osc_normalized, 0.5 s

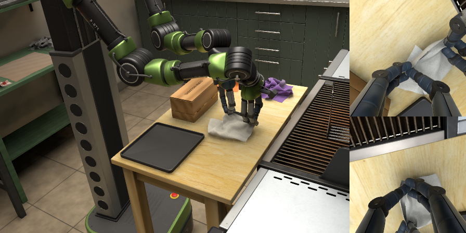R 658 -157 46, 2 0 -100, -27 -96 -1, 0, tips 0 -3 146, 12 4 147, -12 6 146. L 568 -124 54, 8 -2 -100, 55 -83 6, 0, tips 0 6 145, 12 -1 147, -12 -4 146. Base. Camera 915 -1161 687, -41 76 -51, 90 41 -11

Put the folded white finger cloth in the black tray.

[-0.047, -0.086, 0.286, 0.002, -0.062, -0.066, 1.00, 0.000, 0.000, 0.000, 0.000, 0.000, 0.000, 0.000, 0.000, 0.000, -0.059, -0.103, 0.258, -0.008, -0.064, -0.208, 1.00, 0.000, 0.000, 0.000, 0.000, 0.000, 0.000, 0.000, 0.000, 0.000, 0.000, 0.000, 0.000]
